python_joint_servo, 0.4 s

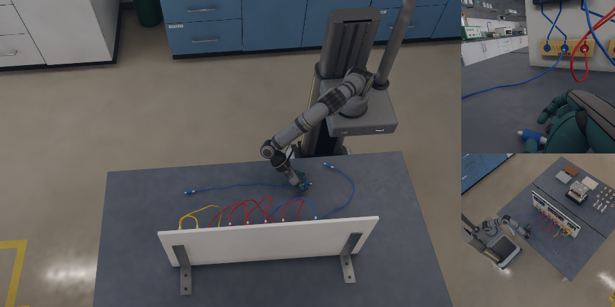R joints 37 61 -29 85 80 88 -85, 404 -243 15, -1 73 -68, 100 2 0, 14, tips 14 21 91, 14 58 92, 5 37 63. Torso joints 571. Base. Camera 1235 -551 1574, -54 0 -84, 6 100 -3
arm.servo_j([0.651, 1.056, -0.505, 1.478, 1.393, 1.528, -1.477])
arm.gripper.move(0.014)
arm.move_thumb(0.014, 0.021, 0.091)
arm.move_index(0.014, 0.058, 0.092)
arm.move_middle(0.005, 0.037, 0.063)
torso.move(0.571)
base.move(0.000, 0.000, 0.000)

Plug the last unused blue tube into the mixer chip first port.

arm.servo_j([0.660, 1.090, -0.491, 1.465, 1.403, 1.513, -1.495])
arm.move_thumb(0.014, 0.021, 0.090)
arm.move_index(0.014, 0.058, 0.091)
arm.move_middle(0.005, 0.037, 0.062)
